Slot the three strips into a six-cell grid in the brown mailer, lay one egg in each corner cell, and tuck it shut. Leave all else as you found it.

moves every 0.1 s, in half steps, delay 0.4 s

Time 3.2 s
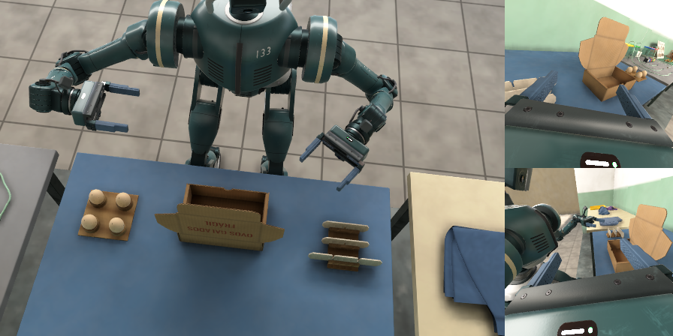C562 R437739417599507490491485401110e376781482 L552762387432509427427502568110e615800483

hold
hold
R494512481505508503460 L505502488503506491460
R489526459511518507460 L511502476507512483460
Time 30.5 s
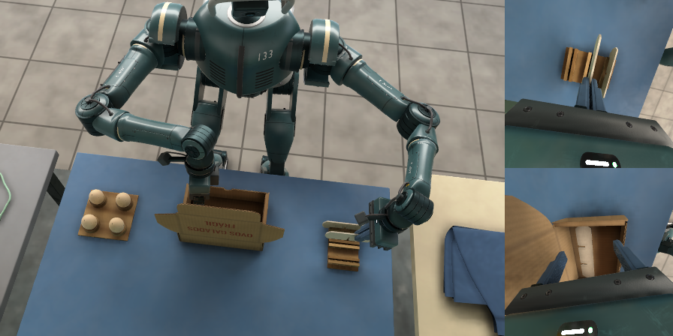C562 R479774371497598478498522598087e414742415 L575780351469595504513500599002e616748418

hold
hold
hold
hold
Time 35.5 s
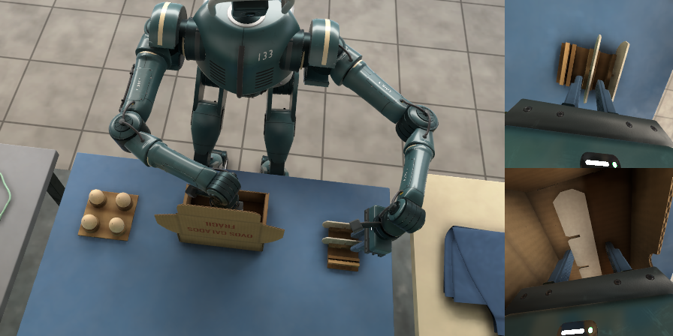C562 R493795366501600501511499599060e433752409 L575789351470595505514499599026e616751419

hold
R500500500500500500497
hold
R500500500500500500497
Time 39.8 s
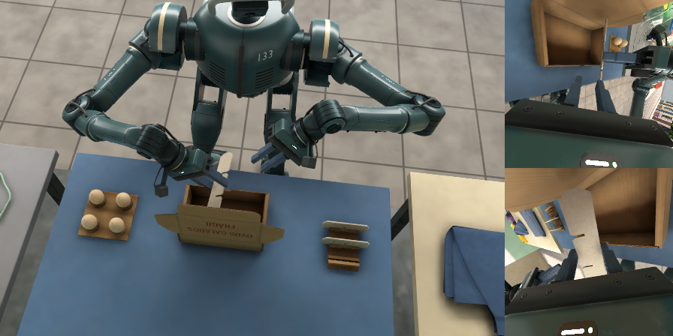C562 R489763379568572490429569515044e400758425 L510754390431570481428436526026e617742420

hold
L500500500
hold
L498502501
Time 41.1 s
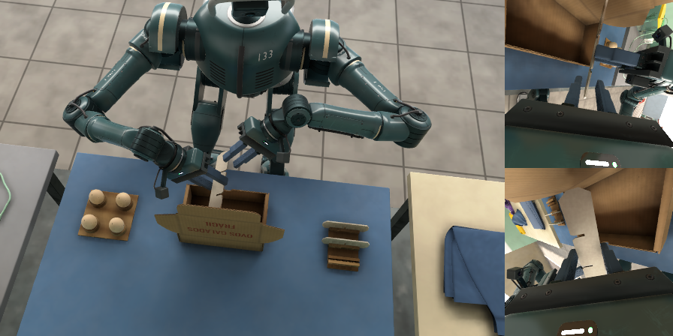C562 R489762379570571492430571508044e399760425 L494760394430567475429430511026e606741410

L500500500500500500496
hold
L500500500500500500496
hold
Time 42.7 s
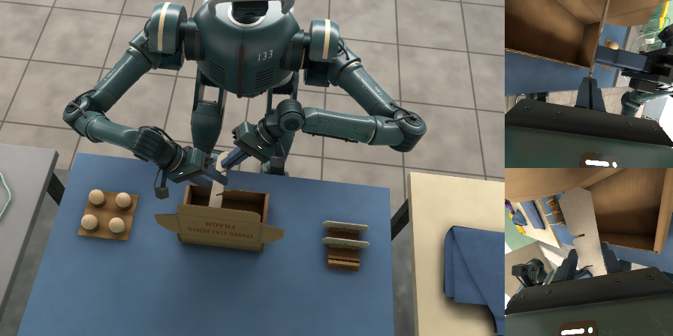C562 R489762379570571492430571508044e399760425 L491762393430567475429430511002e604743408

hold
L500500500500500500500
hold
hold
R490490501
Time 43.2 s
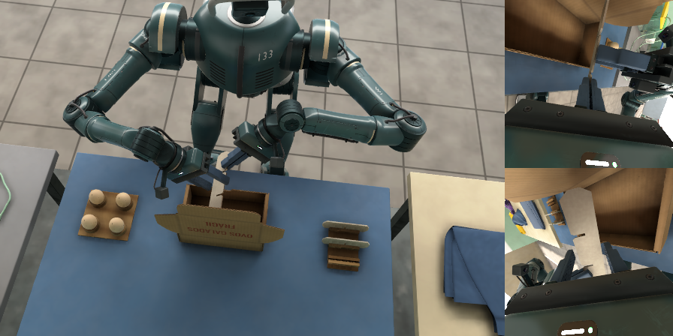C562 R489762379571570492430571508059e400760425 L491763393430567475429430511002e604743408

R474474504
R458464505499500503497
R447464504497500505500
R437478499495504512500
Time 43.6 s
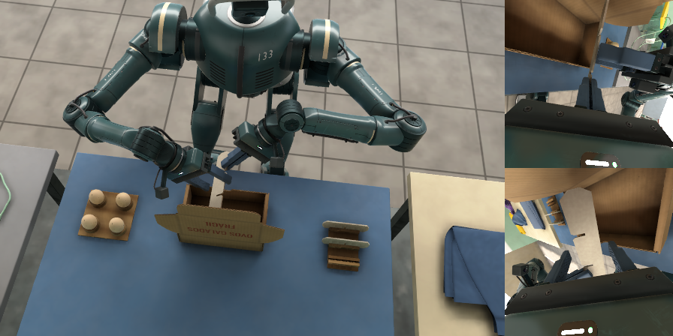C562 R489762379570571492430571508070e400760425 L491763393430567475429430511002e604743408

R427498495490506522497
R420514491486508529500 L501500497497504499500
R418518492487510533497 L506498492494514495500
R417518490487510533500 L510498486489522491500
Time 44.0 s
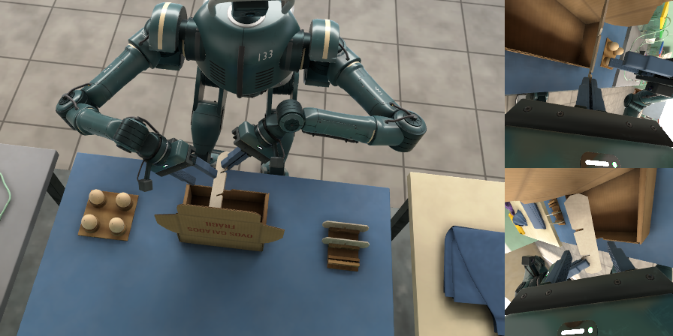C562 R479755380568572490428569507067e396756428 L491763393430567475429430511002e604743408

R417516490485508532497 L514498485486528490500
R419520489485508532500 L516498483486530490500
R422526486487510533497 L517498482486530490500
R425532481487510531500 L517498482486532488500e500496500
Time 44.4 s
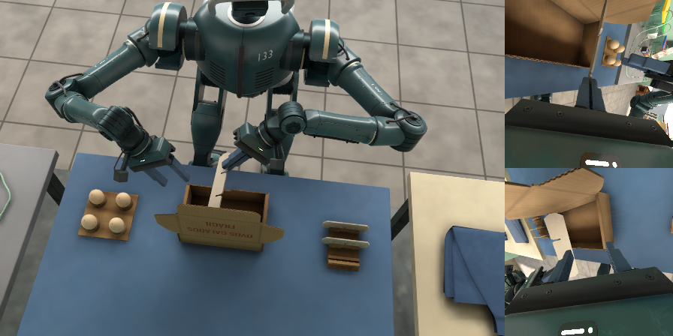C562 R461758378550584479415552507061e389752434 L492762392430568478429432518002e604743409

R428538478487508531500 L516498483486532488500e495494497
R432542475485508532500 L514498483484530488500e492494496
R432546471485510532500 L516498483484530488500
R442542474488508529500 L517498482486532488500
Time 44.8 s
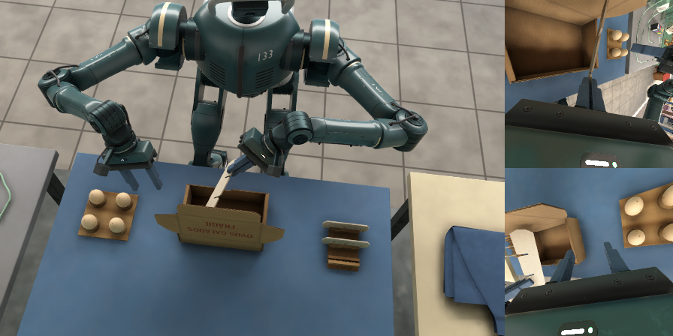C562 R444763375526590466405531508055e384750440 L495762388432572487430441541002e605743409

R456534480490506522500 L517500482486532490500
R473522487494504514500 L516500483484532490500
R488510495498502507500 L514500483484530488500
L511502482486530488500
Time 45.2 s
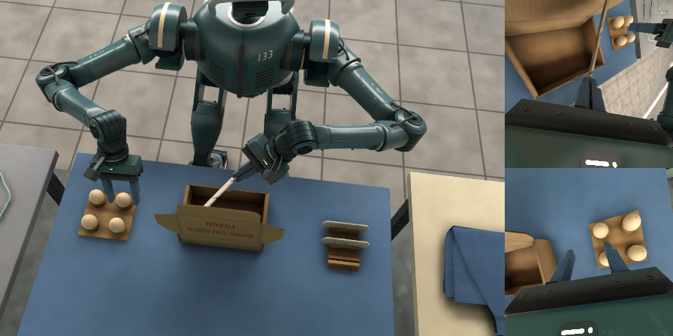C562 R429772370502590455401509513055e381751445 L499762384436577494438453563002e604742408

L509506482486532488500
L505510484486532488500
L503512484484530488500
L502514485484530488500
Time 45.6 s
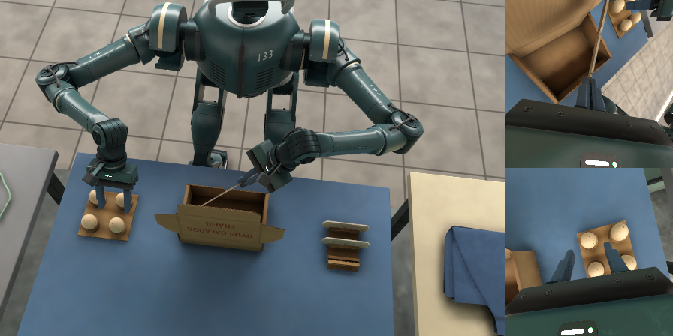C562 R424776367493588452401500515055e380753446 L502762380442582500452466581002e601742407

L503514484486530490500
L501512483486530490500
L501512483486530488500
L502512485486532488500
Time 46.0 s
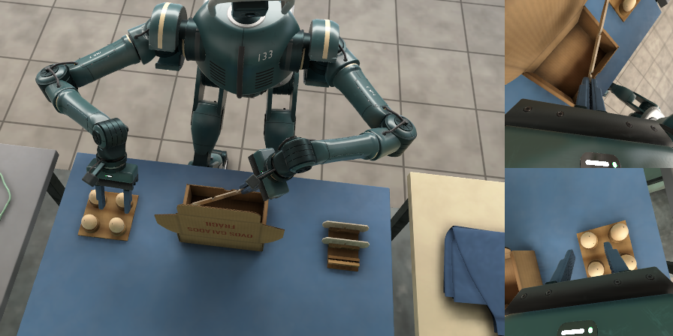C562 R424776367493588452401500515055e380753446 L503764376450587504471479593002e597742404

L503514484486532488500
L503512484486528490500
L502508487489520493500
L500506494492512496500
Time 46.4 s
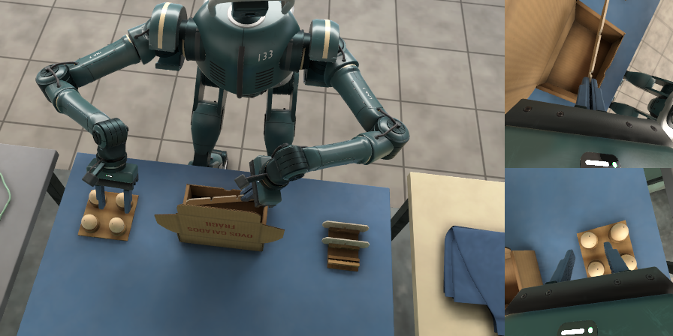C562 R424776367493588452401500515055e380752446 L504767373459591505493491599002e592741402

hold
L499500498500502500500
hold
L500500500
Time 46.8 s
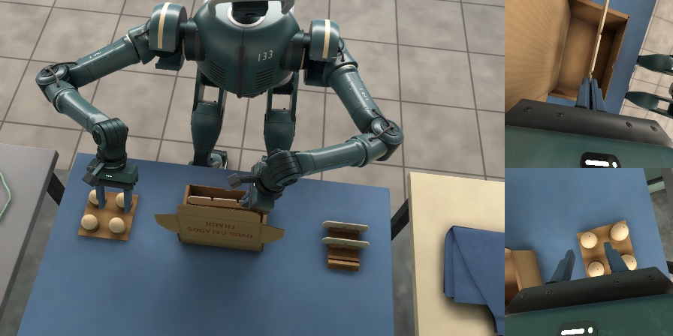C562 R424776367493588452401500515055e380752446 L504769370466594505511499599002e588740400

L499508496499500498500
L496524489
L496538487501502497500
L497546490
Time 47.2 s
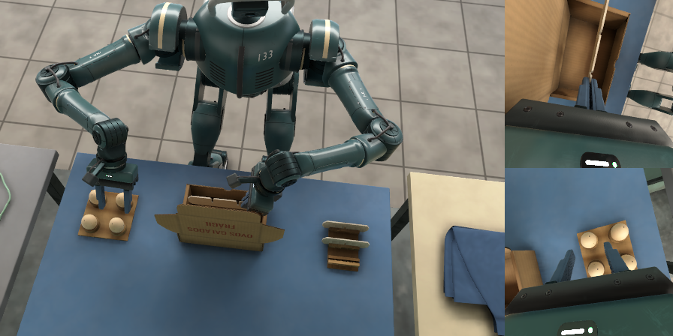C562 R424776367493588452401500515055e380752446 L504769369466594505513500599002e587740400

L501550496
L501554497
L500548500
L500534500
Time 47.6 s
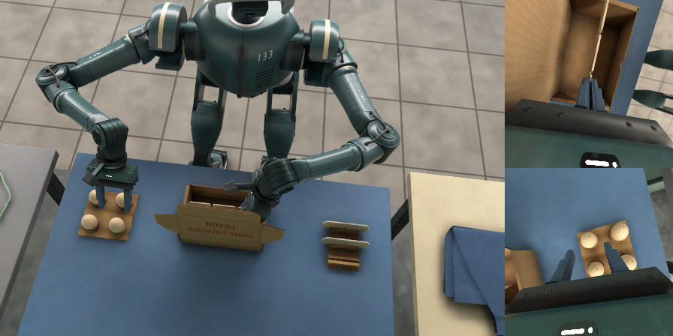C562 R424776367493588452401500515055e380753446 L504775368468595505514499599002e586742400

L500522500
L500518500
L500514500500500500514
hold
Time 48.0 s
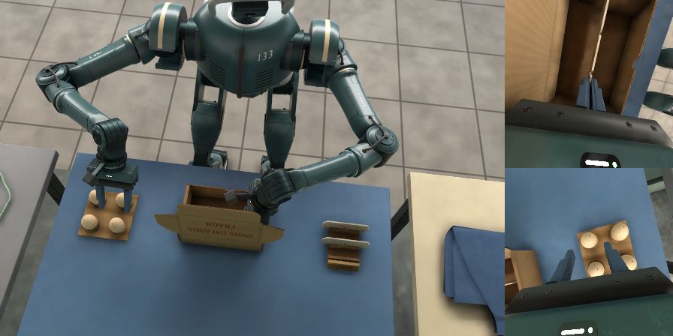C562 R424776367493588452401500515055e380753446 L503786367468595505514499599002e587748400

hold
hold
hold
hold
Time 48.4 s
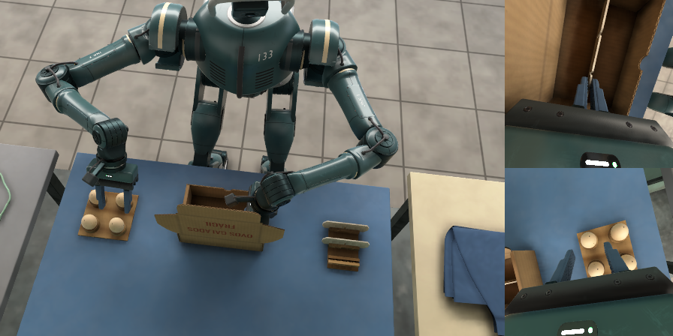C562 R424776367493588452401500515055e380753446 L503789367468594505514499599012e587750400

hold
hold
hold
hold
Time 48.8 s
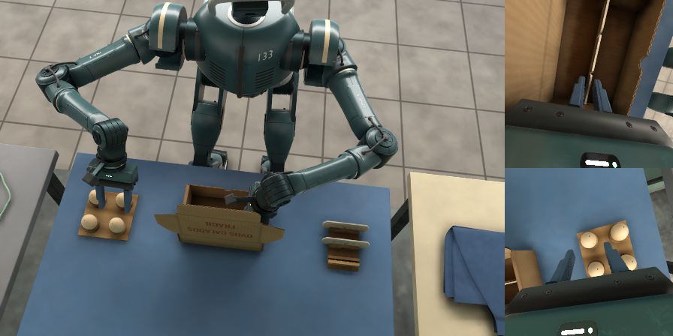C562 R424776367493588452401500515055e380753446 L503789367468594505514499599016e587750400

hold
hold
L500478500e499480498
L501454502500500500510
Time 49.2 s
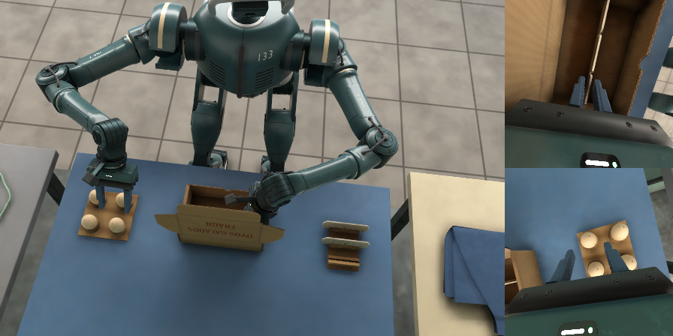C562 R424776367493588452401500515055e380753446 L503789367468594505514499599016e587750400

L509432508
L523426512
L558446505
L589476497
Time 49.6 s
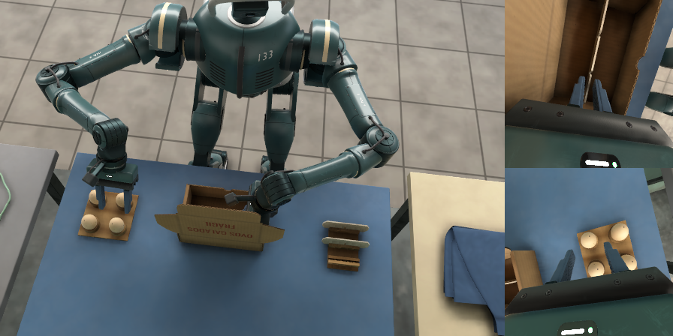C562 R424776367493588452401500515055e380753446 L504786367468594505514499599017e587748400

L605492493
L605494493
L605496493500500500500
L605498488
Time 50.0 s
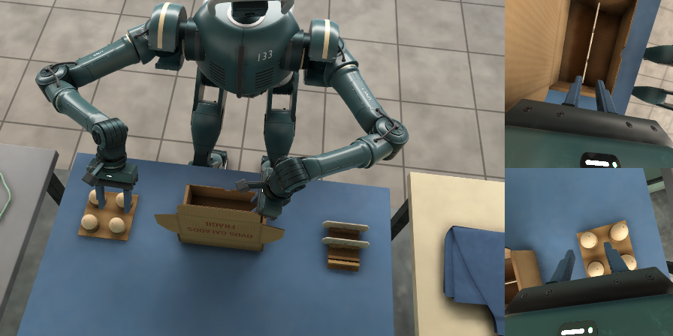C562 R424776367493588452401500515055e380753446 L513773368468595505514500599026e591742402

L605502482
L603506474
L599510467
L597512462497500499500
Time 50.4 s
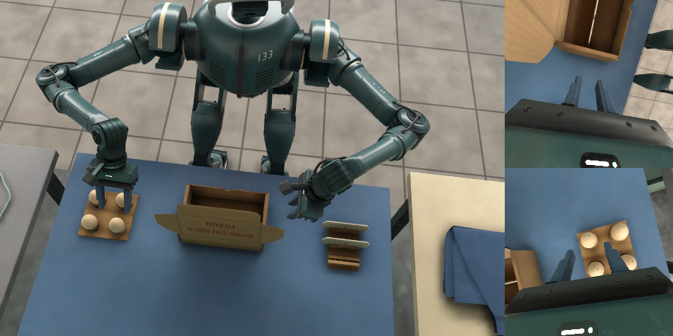C562 R424776367493588452401500515055e380753446 L536772366468594505514500599026e606743410

L596514460e515498516
L592514459e506492506
L575512466
L555510475
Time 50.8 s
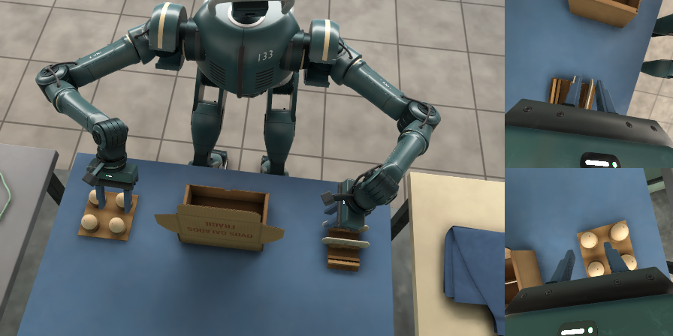C562 R424776367493588452401500515055e380753446 L558774360467594505514499599026e615745417

L529506487
hold
hold
hold
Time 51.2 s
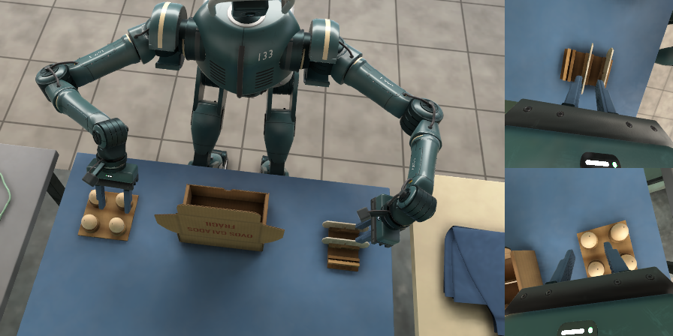C562 R424776367493588452401500515055e380752446 L577776352468594505514500599026e617744419

L495514497
L489530499
L487538500
L487536500
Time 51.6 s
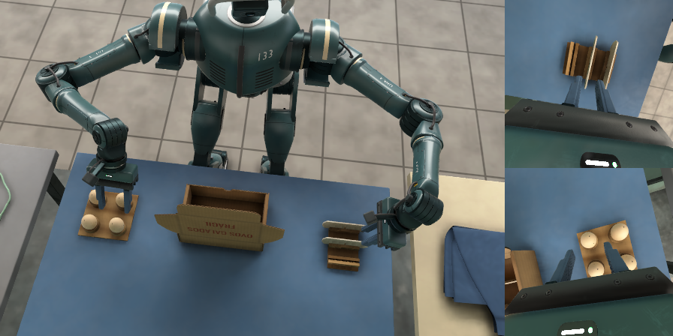C562 R424776367493588452401500515055e380752446 L579777351468595505514500599026e617744419

L488532502
L490526501
L496514501
L498504501
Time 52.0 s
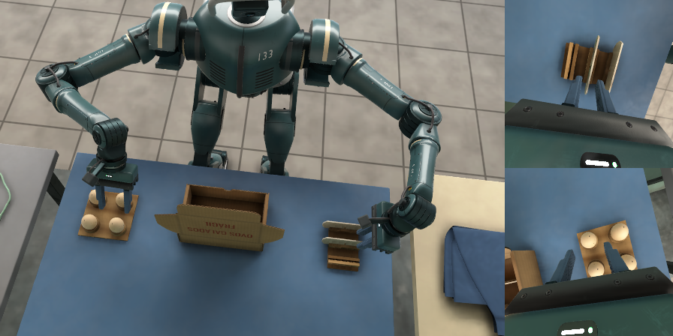C562 R424776367493588452401500515055e380752446 L577783351468595505514500599026e617747419

L500500500
L500500500500500500496
hold
L500500500500500500496
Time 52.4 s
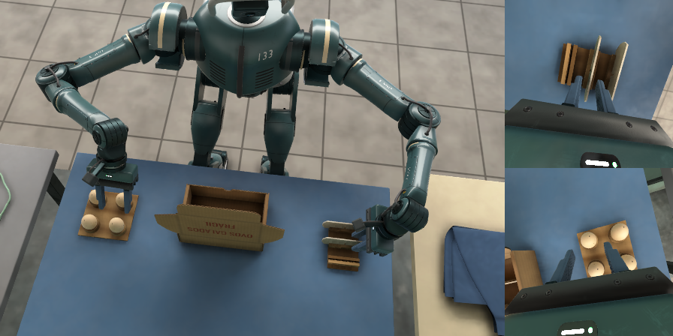C562 R424776367493588452401500515055e380752446 L575788351468595505514500599026e617749419

hold
L500500500500500500496
hold
L500500500500500500496
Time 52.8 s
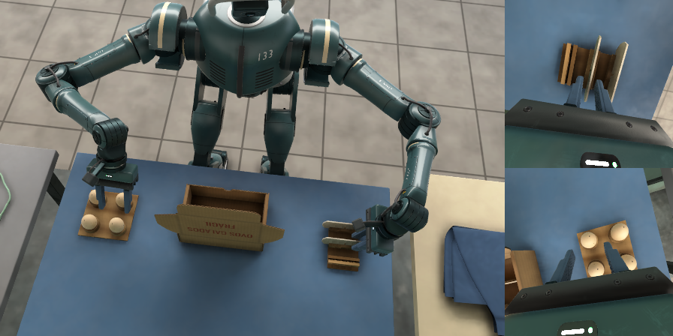C562 R424776367493588452401500515055e380752446 L575788351468595505514500599018e617749419

hold
L500500500500500500497
hold
L500500500500500500497
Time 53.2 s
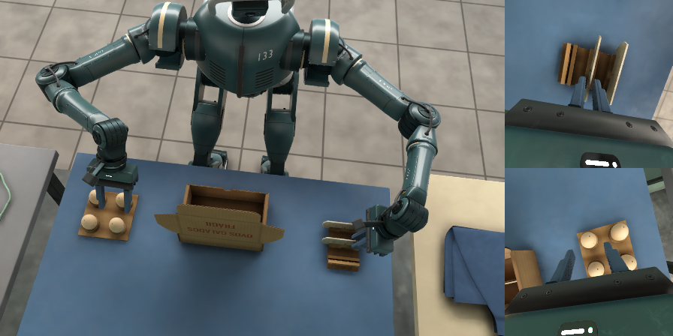C562 R424776367493588452401500515055e380752446 L575788351468595505514500599010e617749419

hold
hold
hold
L499480498
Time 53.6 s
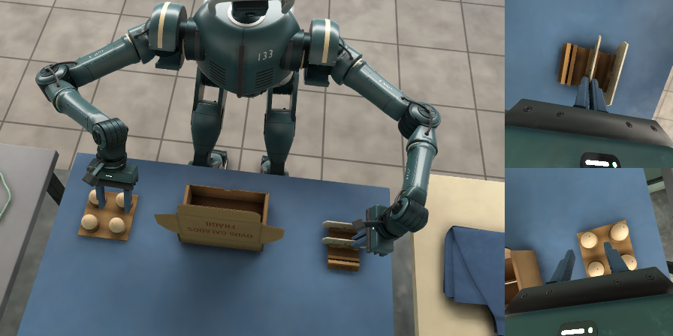C562 R424776367493588452401500515055e380752446 L575788351468595505514500599003e617749419

L497454499500500500506
L496430501
L492422507500496500500
L474440523501482502500
L454466540501470502500
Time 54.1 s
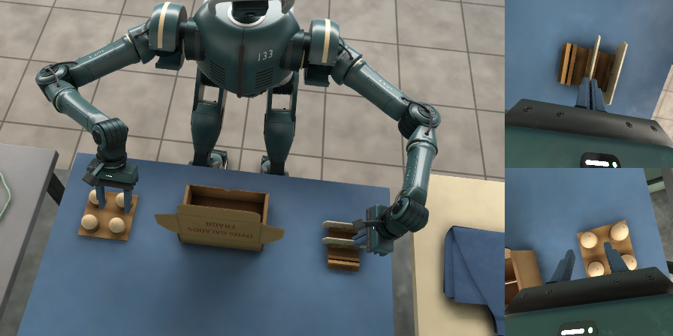C562 R424776367493588452401500515055e380752446 L575786351468595505514500599002e617748419

L447484546500466500500
L445492546500466500500
L445494546503464501500
L447494544503464501500
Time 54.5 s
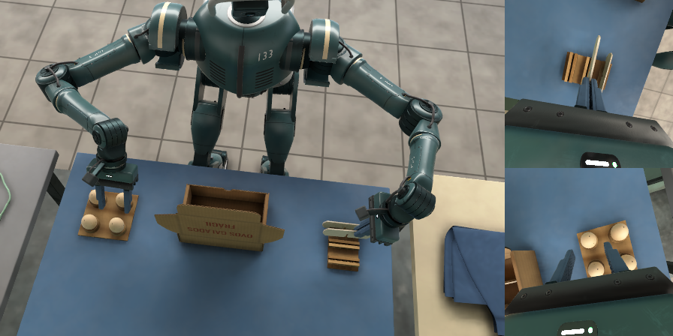C562 R424776367493588452401500515055e380752446 L572772353468595503508500600002e616743419

L443496539501466502500
L439496534501464502500
L433498527503464501500e485484484
L429500520502464499500
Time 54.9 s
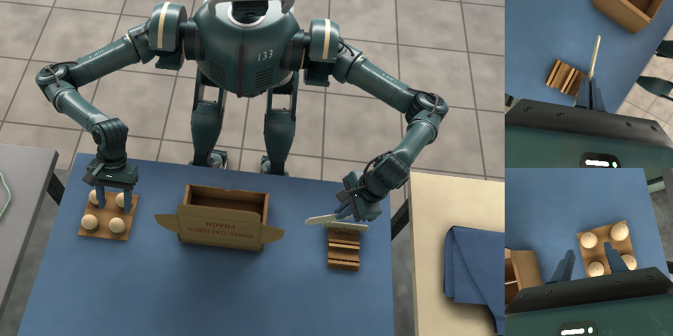C562 R424776367493588452401500515055e380752446 L560769363468595493481501598002e621743424

L424500511500464500500
L423500507500466500500
L420502506501466502500
L420502506501464502500
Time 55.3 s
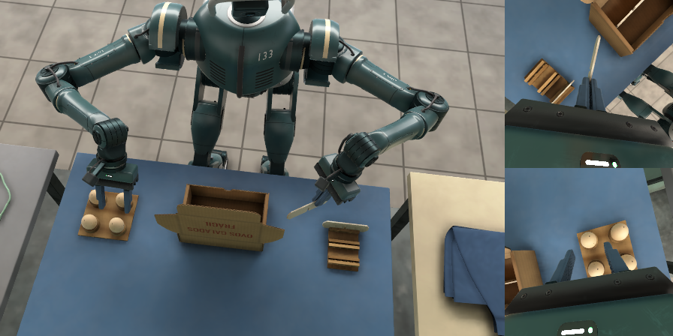C562 R424776367493588452401500515055e380752446 L547768371471595485456500590002e620742423

L420502506500464500500
L420502506500464500500
L420502506500464500500
L420502506500464500500
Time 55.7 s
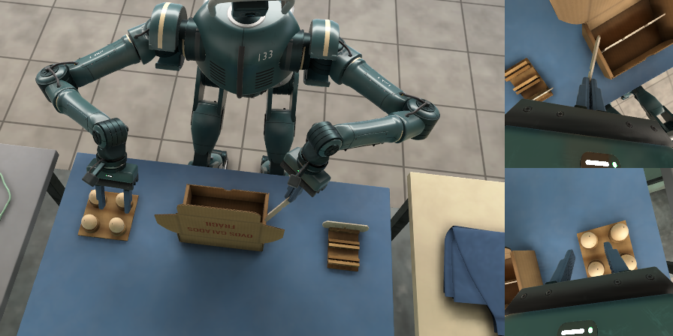C562 R424776367493588452401500515055e380752446 L530768373476595478434501575002e610738414

L420502506501464502500
L423502507501464502500
L423502507500464500500
L425502507500466500500
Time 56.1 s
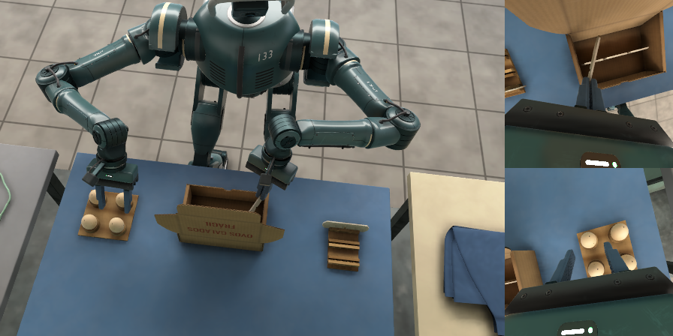C562 R424776367493588452401500515055e380752446 L512769375483595472416501554002e594734404

L437500505500472500500
L455500503499480503500
L478500503499490503500
L494500502500498500500
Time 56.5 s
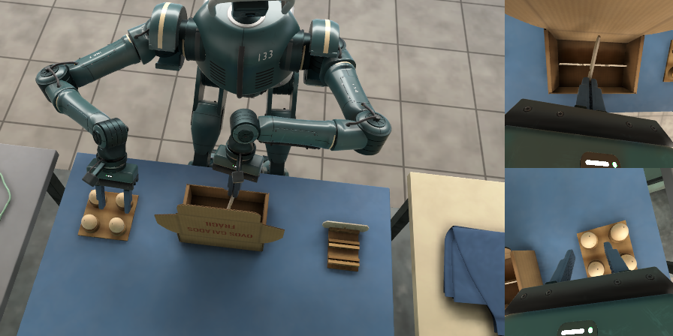C562 R424776367493588452401500515055e380752446 L495769376491594468404501529002e574730398

L500500500
hold
L499502498
L500512494
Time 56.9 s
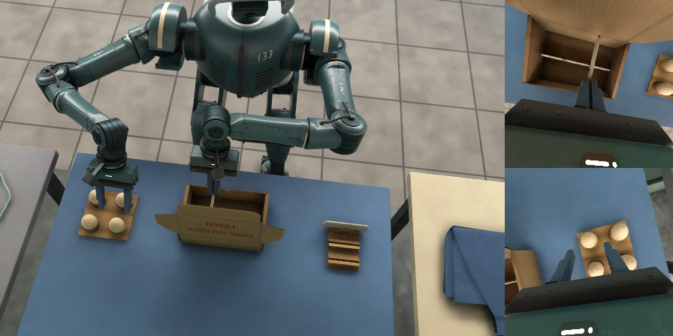C562 R424776367493588452401500515055e380752446 L485770377496594467401500514002e562729398

L498522488
L500526485501500502500
L499524490
L500522494
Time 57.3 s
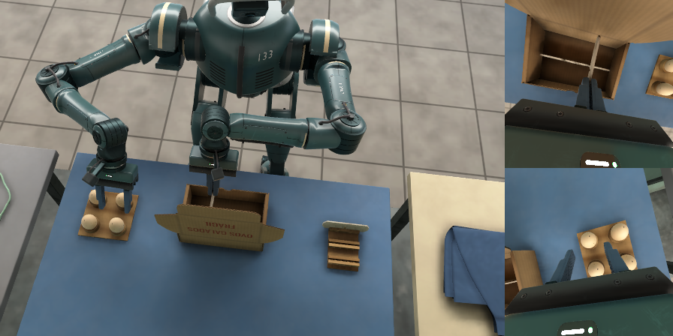C562 R424776367493588452401500515055e380752446 L484770377496594467401501514002e562729398

L499520498
hold
hold
hold
